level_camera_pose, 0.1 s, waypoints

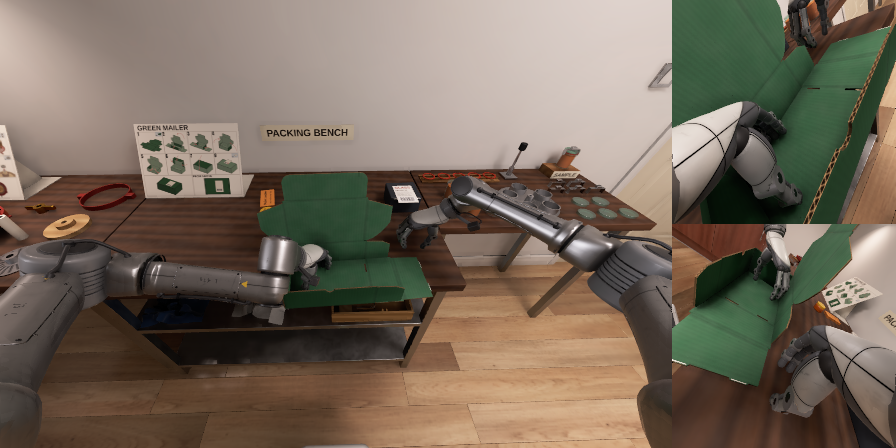R 254 570 549, -6 100 1, -99 -6 15, 43, tips 14 21 134, 25 80 135, 7 80 135, -11 81 131. L -57 590 435, 0 100 2, -47 2 -88, 86, tips 10 1 134, 25 -101 136, 7 -102 135, -11 -102 131. Base. Camera 1388, 0 66 75, 100 0 0
R563642387494600501401494515043t500500500i500500500m500500500r500500500 L486647359500600502453502412086t500500500i500500500m500500500r500500500 B500500500

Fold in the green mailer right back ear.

R562642388484599502402484515044i499500500r500501500 L485650359501600501453501412083t501495501m501498502r500499500
